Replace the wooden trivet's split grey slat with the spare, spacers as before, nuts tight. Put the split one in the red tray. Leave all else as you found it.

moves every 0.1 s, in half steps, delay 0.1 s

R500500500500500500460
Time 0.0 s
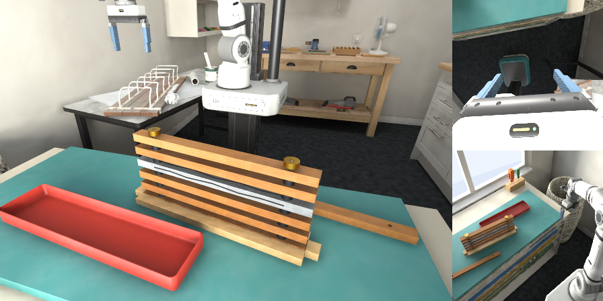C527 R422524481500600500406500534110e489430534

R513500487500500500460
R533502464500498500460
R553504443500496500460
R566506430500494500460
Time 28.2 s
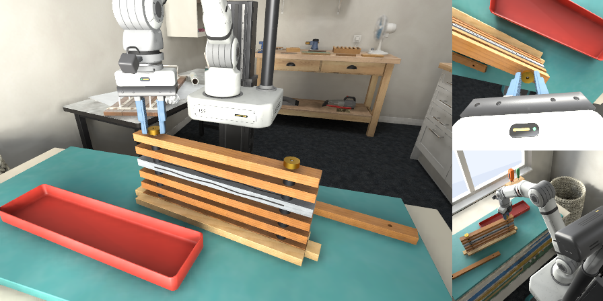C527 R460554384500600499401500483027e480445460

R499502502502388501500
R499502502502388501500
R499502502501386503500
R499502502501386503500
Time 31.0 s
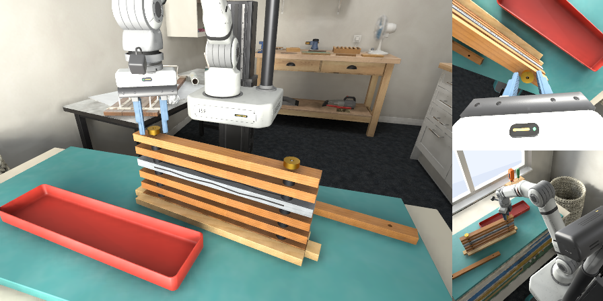C527 R459555384500600500401500487037e480445459

R502498501499612502500
R502500501498612499500
R500500500498612499500
R498500499500614500500
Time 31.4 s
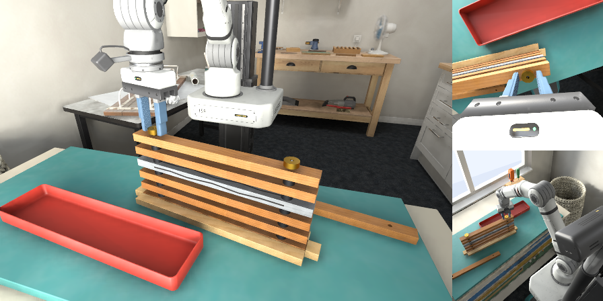C527 R460554384500600500423500564037e480445460

R500500500500614500500
R500500500500612500500
R499498502498612499500
R500498500498612499500
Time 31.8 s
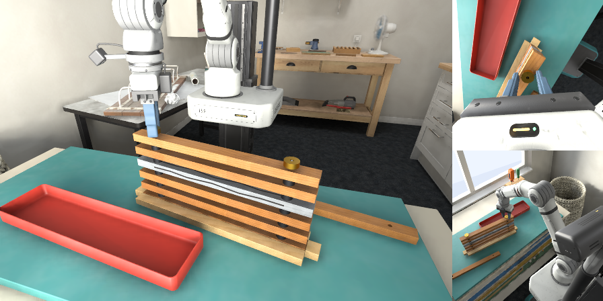C527 R459554384500600500496500600037e480445459

R502500501500612500500
R502500501500612500500
R500500500500614500500
R500498500499606502500
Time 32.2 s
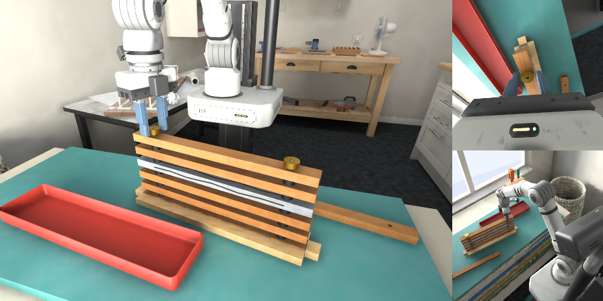C527 R460554384500600500579500562037e480445460

R500500500499566502500
R500500500500524500500
hold
R500500500500500500463
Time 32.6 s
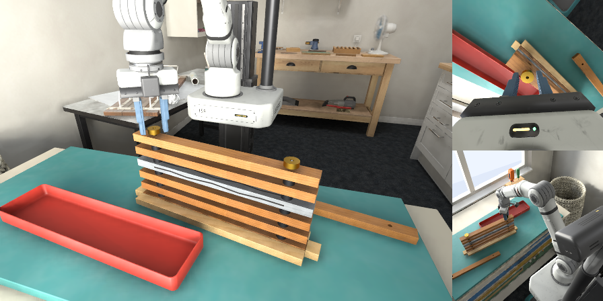C527 R460554384500600500593500536037e480445460

hold
hold
hold
hold
hold
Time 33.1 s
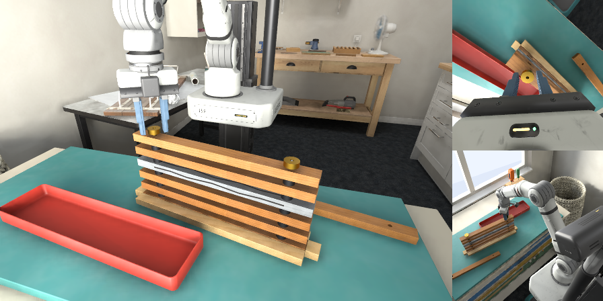C527 R460554384500600500593500536037e480445460

hold
hold
hold
hold
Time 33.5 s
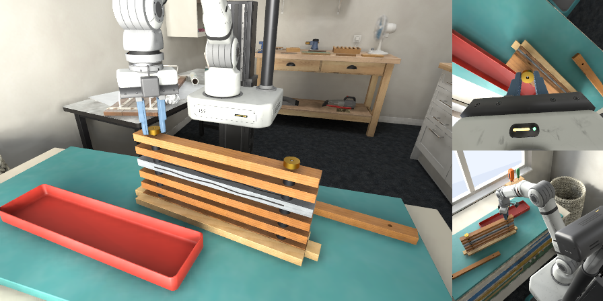C527 R460554384500600500593500536025e480445459

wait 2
R500500500500452500500
R500500500500406500500
R500500500500390500500
R500500500500388500500
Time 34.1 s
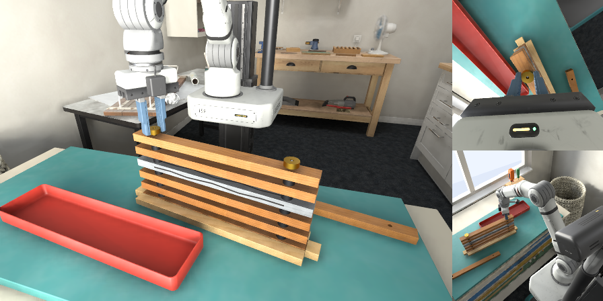C527 R460554384500600500562500579025e480445460

R500500500500386500500
R500500500502388501500
R500500500502388501500
R499500502502388501500
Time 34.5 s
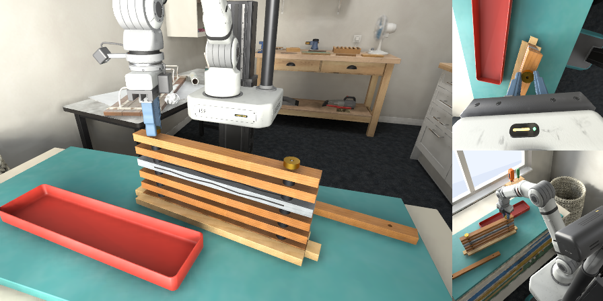C527 R460554384500600500483500599025e480445460

R499500502502386501500
R500500500502386501500
R500500500502388501500
R500502500502388501500
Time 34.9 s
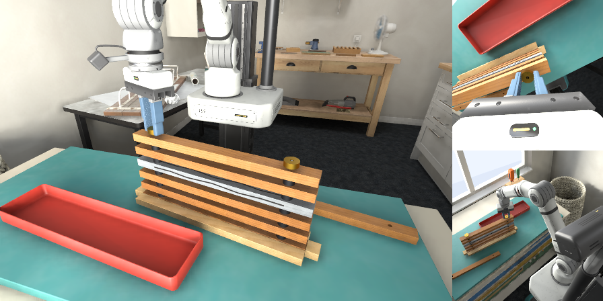C527 R460554384500600499421501562025e480445460

R500502500502386501500
R500502500502386501500
R500502500501388503500
R500502500501388503500
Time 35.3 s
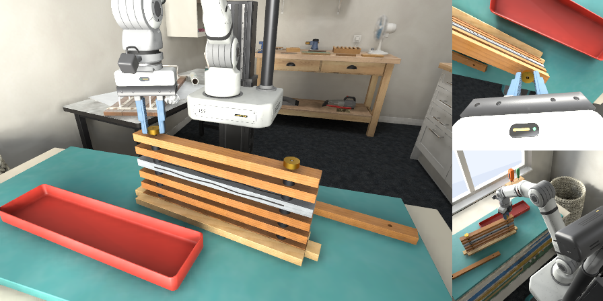C527 R460554384501600500401501483025e480445460

R500502500501388503500
R500502500501388503500
R500502500501386503500
R500502500502386501500
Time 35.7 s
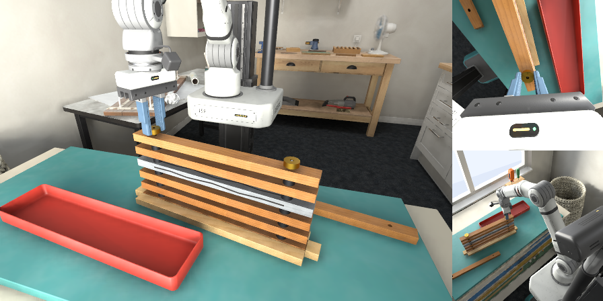C527 R460554384500600500446500416025e480445460

R500502500500388500500
R500502500500388500500
R500502500499386502500
R500502500500386500500
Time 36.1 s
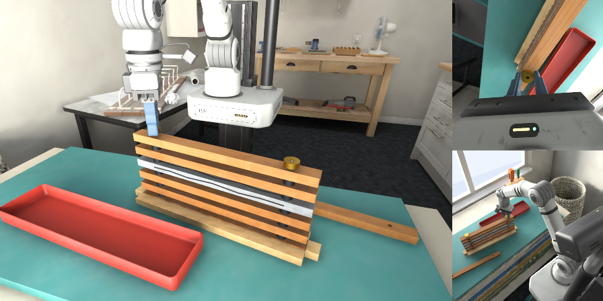C527 R460554384500600500527500404025e480445459

R501502503502388501500
R499502502500396500500
R500502500500434500500
R500502500500474500500
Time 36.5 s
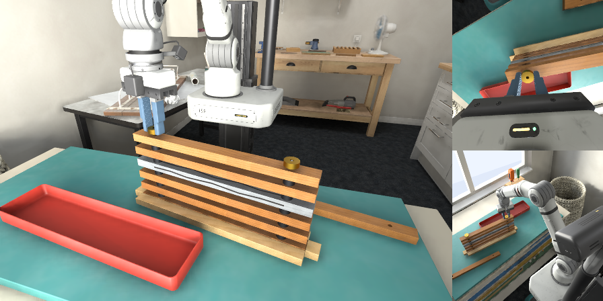C527 R460554384500600500588500452025e480445460

hold
hold
R499496502
R499492502
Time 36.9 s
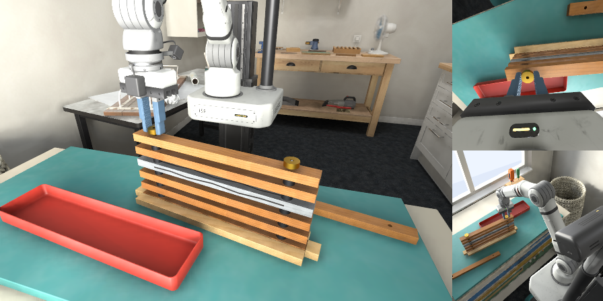C527 R460554384500600500589500455025e480445460

R500490500
hold
hold
hold
R500492500
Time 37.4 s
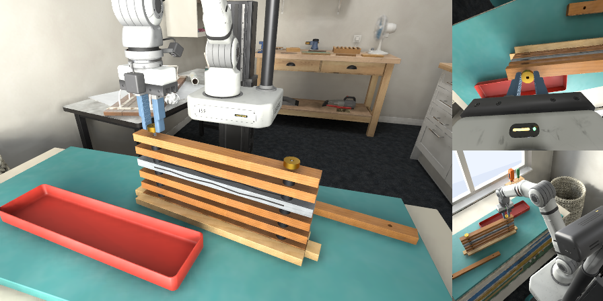C527 R459553384500600500589500454025e480445460

R499480502500504500500
R485464505500516500500
R468460511500528500500
R440484522500534500500
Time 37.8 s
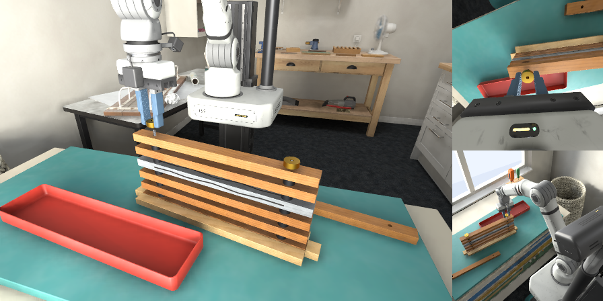C527 R458549384500600500586500450025e480444462

R418518527500536500500
R404538531500538500500
R404544531500538500500
R411548531502538501500
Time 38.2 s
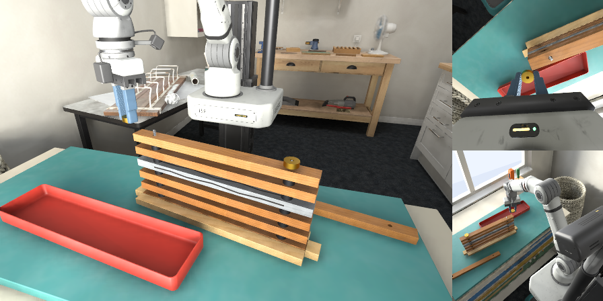C527 R442551389500600500570500429025e473444463

R421554527501538503500
R431564521499538502500
R444572520499538502500
R458582515500538500500
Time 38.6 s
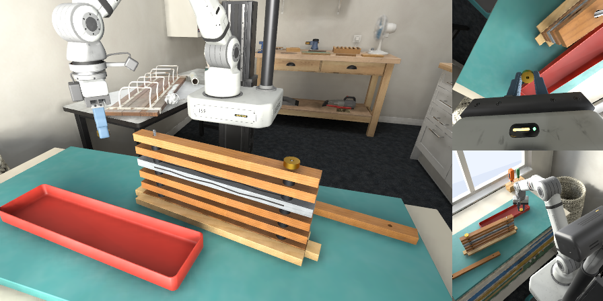C527 R425562395500600500547500412025e463450460

R470590510500538500500
R481598505499538502500
R492602502499536502500
R499598502500528500500
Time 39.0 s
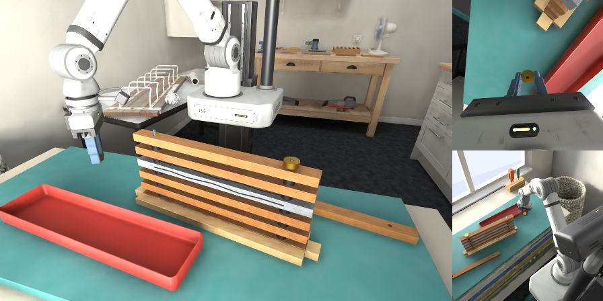C527 R417585397500600500517500401025e453462452

R500584500500520500500
R500552500499512502500
R502522501499504502521
hold
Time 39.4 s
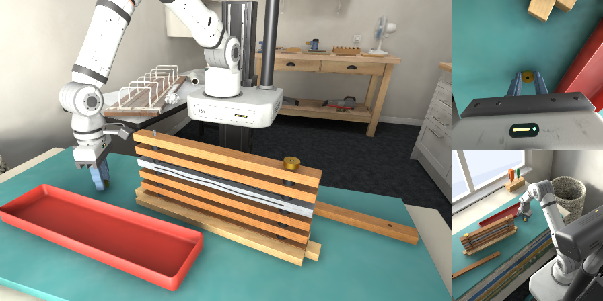C527 R417600397499600500504500400025e450469447

hold
hold
hold
hold
hold
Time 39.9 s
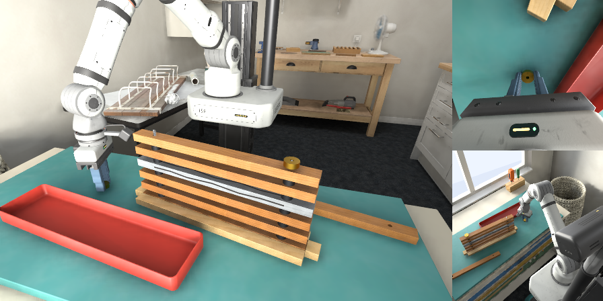C527 R417600397499600500504500400026e450469447

hold
hold
hold
hold
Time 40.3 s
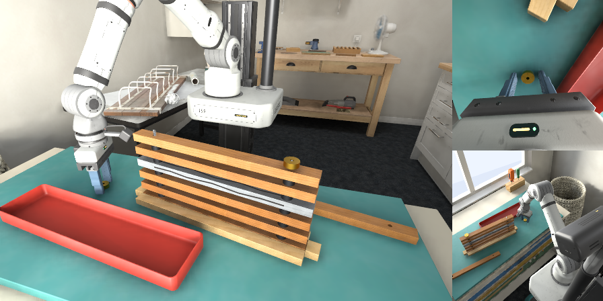C527 R418600397499600500504500400046e450470447

hold
R500484500
R500466500500502500500
R500434500500514500500
R500408500500526500500
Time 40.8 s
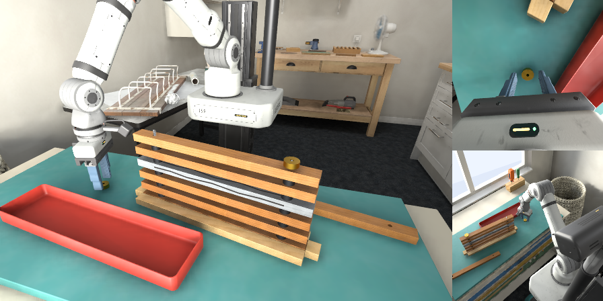C527 R417593397499600500500500400046e452465450

R502392501500532500500
R502390501501534498500
R509392496501538498500
R516398493500538500500
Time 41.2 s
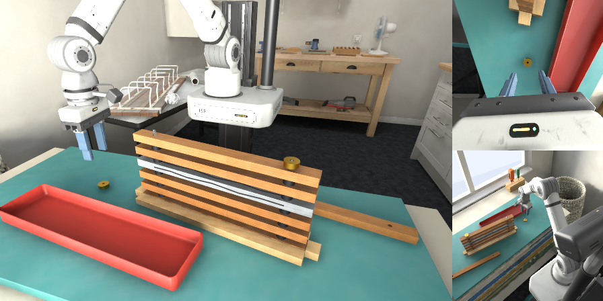C527 R418570397500600500474500403046e458453459

R529410487500538500500
R541422483500538500500
R552436475500538500500
R565450469500538500500
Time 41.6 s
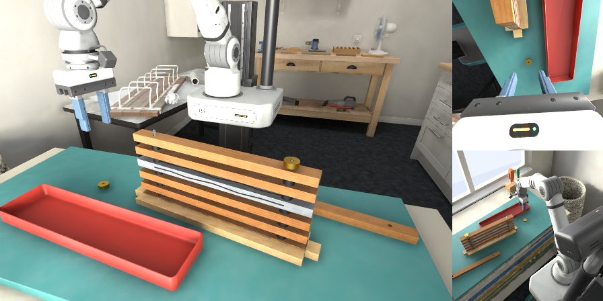C527 R427552393499600500448499415046e466446464

R579464466501538498500
R589476461501538498500
R596488457500538500500
R600498455498536499500
